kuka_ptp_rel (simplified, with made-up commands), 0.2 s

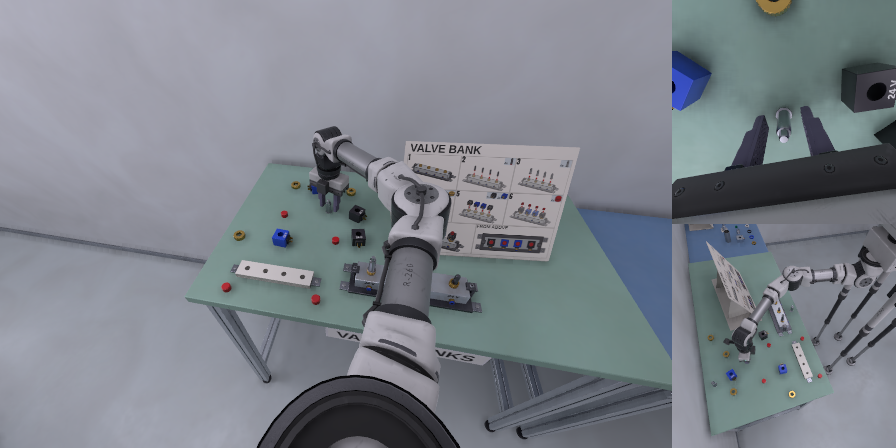R joints 15 90 -99 58 -85 83 -117, 880 159 27, -1 0 -100, -34 -94 0, 40. Torso joints 671. Base. Camera 249 15 613, 68 13 -72, 19 -98 0

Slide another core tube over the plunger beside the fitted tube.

PTP_REL {A1 -0.05, A2 0.01, A3 0.02, A4 -0.08, A5 0.01, A6 0.03, A7 -0.03}
GRIP(9.0)
